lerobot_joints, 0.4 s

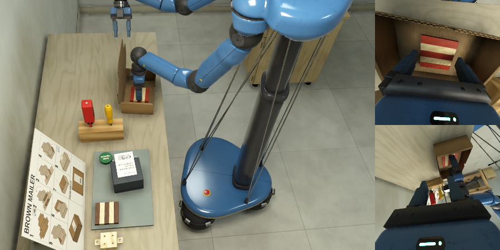R joints 8 40 60 38 -112 -95, 619 -168 226, -16 60 -79, -99 -15 8, 50. L joints -27 19 70 0 -89 35, 499 2 45, 0 0 -100, -13 99 0, 94. Torso joints 835. Base. Camera 184 1304 1463, 3 -62 -78, -99 -14 7
{"right_j1.pos": 8.5, "right_j2.pos": 39.8, "right_j3.pos": 60.1, "right_j4.pos": 37.8, "right_j5.pos": -111.9, "right_j6.pos": -94.6, "right_grip.pos": 53, "left_j1.pos": -26.9, "left_j2.pos": 19.0, "left_j3.pos": 70.5, "left_j4.pos": 0.2, "left_j5.pos": -89.4, "left_j6.pos": 34.6, "left_grip.pos": 100, "t1.pos": 835.3, "forward.pos": 0.0, "left.pos": 0.0, "turn_left.pos": 0.0}

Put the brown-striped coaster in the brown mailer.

{"right_j1.pos": 8.4, "right_j2.pos": 39.8, "right_j3.pos": 60.1, "right_j4.pos": 37.8, "right_j5.pos": -111.9, "right_j6.pos": -94.5, "right_grip.pos": 53, "left_j1.pos": -23.8, "left_j2.pos": 16.4, "left_j3.pos": 89.3, "left_j4.pos": -0.9, "left_j5.pos": -104.7, "left_j6.pos": 31.6, "left_grip.pos": 100, "t1.pos": 835.4, "forward.pos": 0.1, "left.pos": 0.1, "turn_left.pos": 0.0}
